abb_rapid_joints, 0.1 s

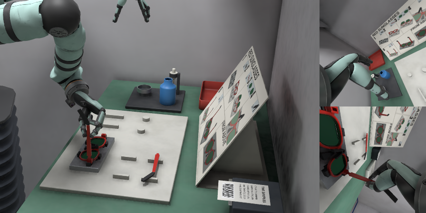R joints 108 46 -123 123 115 -135 154, 403 -292 936, -25 -76 -60, 94 -34 4, 0, tips 12 30 104, 13 48 105, 6 37 53. L joints 107 43 -67 90 105 -107 104, 558 34 1155, 0 0 -100, -100 0 0, 81, tips 13 10 103, 18 -89 104, 3 -90 105. Torso joints 248. Base. Camera 370 -1304 1472, 19 89 -41, 98 -20 3
T_ROB_R: MoveAbsJ [107.8,46.3,-122.9,123.5,115.0,-135.2,154.1], vmax, fine, tool0;
T_ROB_R: g_MoveTo 0.0;
T_ROB_R: Set_thumb [12.5,30.3,103.8];
T_ROB_R: Set_index [13.5,47.7,104.8];
T_ROB_R: Set_middle [5.7,37.0,53.2];
T_ROB_L: MoveAbsJ [107.2,42.7,-67.4,90.1,105.0,-107.2,104.2], vmax, fine, tool0;
T_ROB_L: g_MoveTo 80.6;
T_ROB_L: Set_thumb [12.7,10.3,103.3];
T_ROB_L: Set_index [17.8,-89.1,104.3];
T_ROB_L: Set_middle [3.5,-89.5,105.2];
Set_torso [247.7];
Set_base [0.0,0.0,0.0];

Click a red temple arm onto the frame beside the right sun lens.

T_ROB_R: MoveAbsJ [107.8,46.1,-123.2,123.5,114.8,-135.1,154.7], vmax, fine, tool0;
T_ROB_R: g_MoveTo 0.4;
T_ROB_R: Set_thumb [13.6,37.4,101.7];
T_ROB_R: Set_index [15.2,40.7,102.8];
T_ROB_R: Set_middle [5.6,37.0,53.0];
Set_base [0.0,-0.1,0.0];
